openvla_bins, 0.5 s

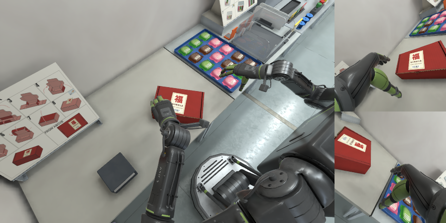R 318 -146 853, -21 34 92, -79 -61 5, 96, tips 15 -12 123, 21 106 124, 4 106 125, -12 107 122, -27 102 103. L -6 11 702, -9 20 98, 27 95 -16, 96, tips 15 13 123, 21 -105 124, 4 -106 125, -13 -106 122, -29 -104 102. Base. Camera 1597, 0 -48 -87

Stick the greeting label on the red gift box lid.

done
